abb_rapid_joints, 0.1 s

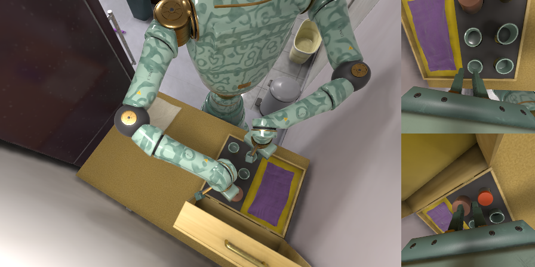R joints 79 43 -96 90 -126 77 -87, 517 -230 132, 14 8 -99, -89 -43 -16, 20. L joints 82 -1 -104 83 98 -94 52, 428 -50 131, 16 7 -98, -89 -42 -17, 20. Torso joints 408. Base. Camera 563 -317 880, -37 10 -93, 31 95 -2
T_ROB_R: MoveAbsJ [79.2,43.0,-96.0,89.6,-126.3,77.1,-87.5], vmax, fine, tool0;
T_ROB_R: g_MoveTo 20.4;
T_ROB_L: MoveAbsJ [82.3,-0.8,-104.4,82.8,98.3,-93.9,52.0], vmax, fine, tool0;
T_ROB_L: g_MoveTo 20.4;
Set_torso [408.3];
Set_base [0.0,0.0,0.0];

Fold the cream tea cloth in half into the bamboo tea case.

T_ROB_R: MoveAbsJ [79.2,43.0,-96.0,89.5,-126.3,77.1,-87.5], vmax, fine, tool0;
Set_base [-5.6,13.1,-6.6];
